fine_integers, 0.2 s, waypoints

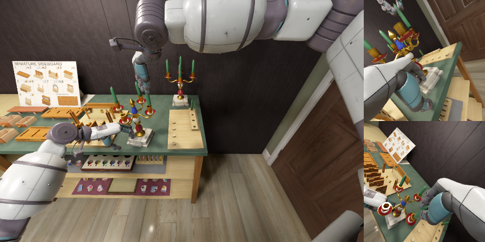R 744 -112 321, 3 0 -100, 100 3 3, 3, tips 21 44 153, 33 68 155, 9 67 154. L 770 40 42, 13 -34 -93, -30 88 -36, 61, tips 22 -17 153, 30 -99 154, 6 -99 154. Base. Head -24 40. Camera 215 -35 569, 70 -32 -64, -41 -91 0
74417,-11192,32074,21665,22436,323,291,2103,4450,15256,3339,6814,15497,916,6748,15421,76971,4048,4247,-4907,29776,-5521,6101,2154,-1729,15316,2967,-9860,15408,591,-9879,15425,0,0,0,-4220,6901

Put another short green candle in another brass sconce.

74660,-11185,31866,21650,22423,398,0,2252,5686,14865,3160,6024,15220,820,6224,15177,76890,4088,2632,-4962,30115,-4965,4610,2153,-1669,15319,2964,-9883,15410,603,-8967,15516,-5,2,4,-4216,6902
